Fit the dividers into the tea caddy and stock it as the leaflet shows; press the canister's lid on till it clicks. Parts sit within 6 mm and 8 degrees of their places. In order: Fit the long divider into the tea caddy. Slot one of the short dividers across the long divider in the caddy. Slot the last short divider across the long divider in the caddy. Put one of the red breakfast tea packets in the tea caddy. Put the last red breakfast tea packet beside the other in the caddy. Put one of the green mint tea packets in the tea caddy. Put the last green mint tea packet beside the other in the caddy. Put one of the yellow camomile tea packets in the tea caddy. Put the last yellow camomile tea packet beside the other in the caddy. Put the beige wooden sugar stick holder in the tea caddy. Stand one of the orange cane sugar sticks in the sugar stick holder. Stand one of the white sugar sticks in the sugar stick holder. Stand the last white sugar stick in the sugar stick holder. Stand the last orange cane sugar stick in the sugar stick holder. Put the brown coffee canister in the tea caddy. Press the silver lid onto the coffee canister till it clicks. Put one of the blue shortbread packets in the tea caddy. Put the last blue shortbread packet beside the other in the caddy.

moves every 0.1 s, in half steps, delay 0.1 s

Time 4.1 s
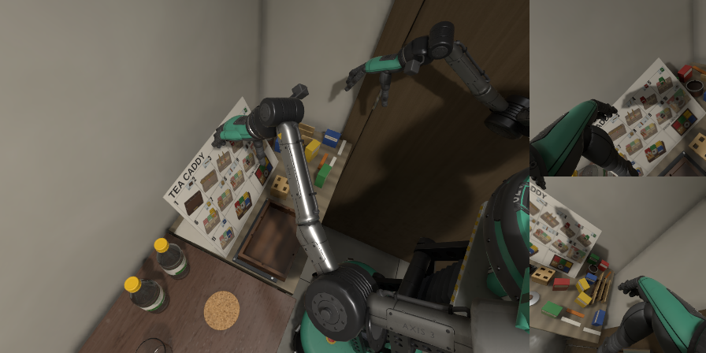C556 R582628413500600501420499560096t515488623i521606624m504606625r487607622l472604602e674623385 L493632359500600500581500441096t515512623i521394624m504394625r487393622l472396602e537618270

hold
B501505506
B504518520
B507533537
B509545549
B509549553
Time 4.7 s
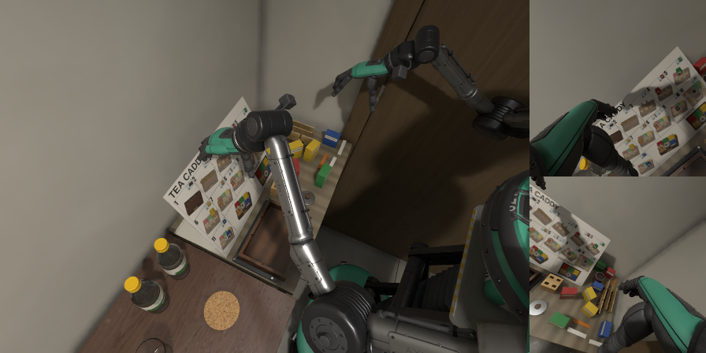C556 R567629404499600500416499554096t515488623i521606624m504606625r487607622l472604602e663623383 L482632344499600499585501447096t515512623i521394624m504394625r487393622l472396602e533618260

R490496488 B509544548
B507532535
B503515517
hold
hold
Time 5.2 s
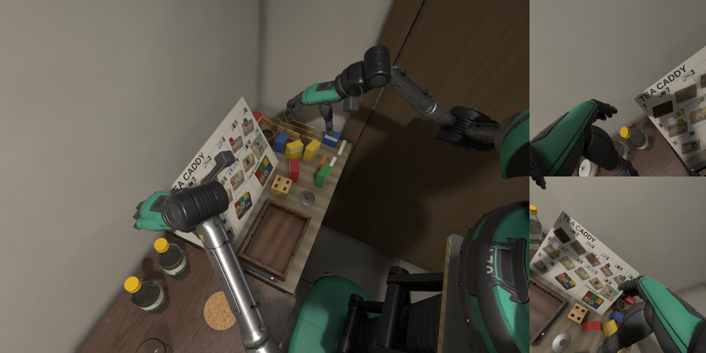C556 R537628380500600502409499542096t515488623i521606624m504606625r487607622l472604602e634623374 L461633309500600501591500458096t515512623i521394624m504394625r487393622l472396602e524618233

hold
hold
hold
hold
hold
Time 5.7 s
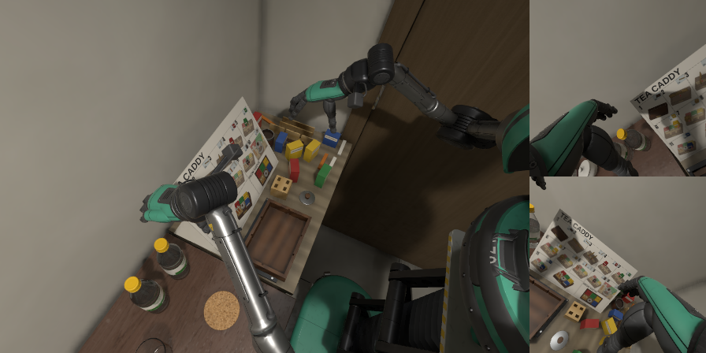C556 R538628382500600501409499542096t515488623i521606624m504606625r487607622l472604602e635623374 L462633311500600500591500458096t515512623i521394624m504394625r487393622l472396602e524618234

hold
hold
hold
R497500497
R497504495
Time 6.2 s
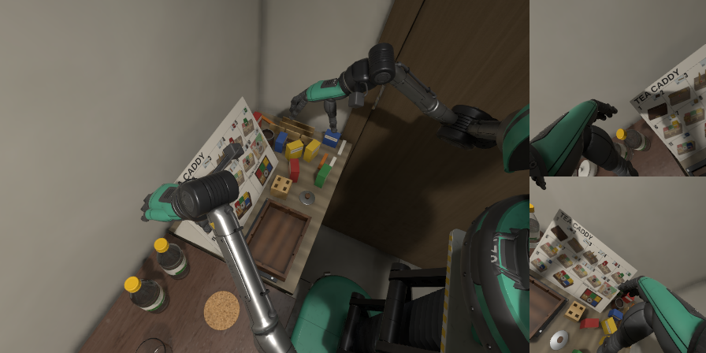C556 R539628382499600501409499542096t515488623i521606624m504606625r487607622l472604602e635623374 L463632312500600500591500458096t515512623i521394624m504394625r487393622l472396602e524618234

R500510498e500510502 L498498498e496506501
R502514500e500516502 Le495512503
R502520502e499522504 Le493516505
R500520502e499522504 Le492514507
R500526500e500526502 Le490516506
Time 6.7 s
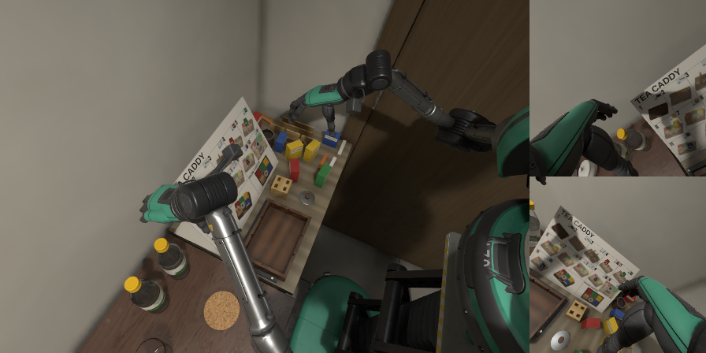C556 R539632382499600501409499542096t515488623i521606624m504606625r487607622l472604602e635626374 L463632312500600500591500458096t515512623i521394624m504394625r487393622l472396602e523620234

R500526498e500530502 L500496500e490518508
R500530498e498534502 Le488520508
R500536500e497536503 Le488524510
R500538502e499538504 Le487524512
R500538502e499540504 L500496500e485524511
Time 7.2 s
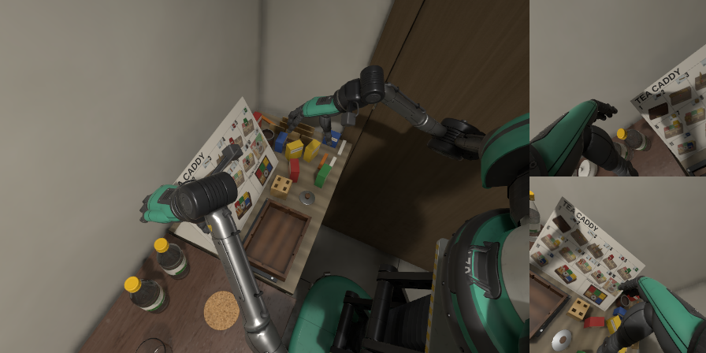C556 R539642382500600501409499542096t515488623i521606624m504606625r487607622l472604602e635634375 L463632312500600500591500458096t515512623i521394624m504394625r487393622l472396602e521625236

R500540500e499542504 Le485524511
R500542498e500544502 Le485524511
R500544500e500542502 Le485524511
R500544500e500542502 Le485522513
R500544500e500542502 Le485524513
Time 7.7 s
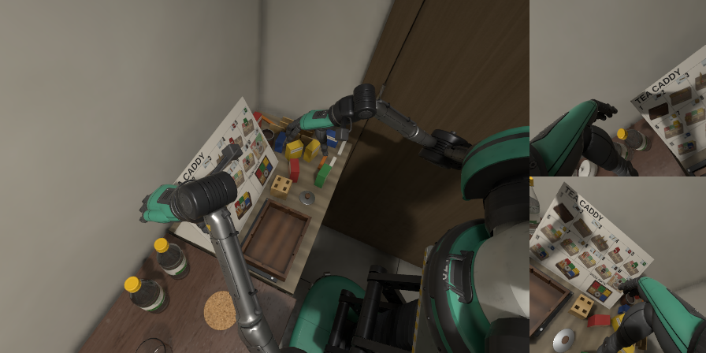C556 R538654382499600501409499542096t515488623i521606624m504606625r487607622l472604602e635646375 L462632311500600500591500458096t515512623i521394624m504394625r487393622l472396602e517632239

R500542500e500542502 Le485522513
R500542500e500542502 Le485522513
R500542500e499542504 Le483522513
R500540500e497542505 L500500498e483522513
R502536500e495542505 Le483522515
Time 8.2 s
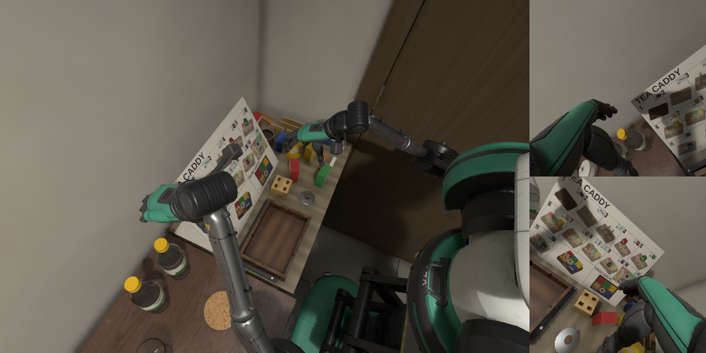C556 R538666382499600501409499542096t515488623i521606624m504606625r487607622l472604602e635657376 L463632312500600500591500458096t515512623i521394624m504394625r487393622l472396602e512638243

R502532500e494542507 Le483520515
R500530498e494536507 L500500500e485518513
R500526498e497530505 L500500500e489514512
R500522500e498524502 Le492512510
R502520500e500520502 Le492510507
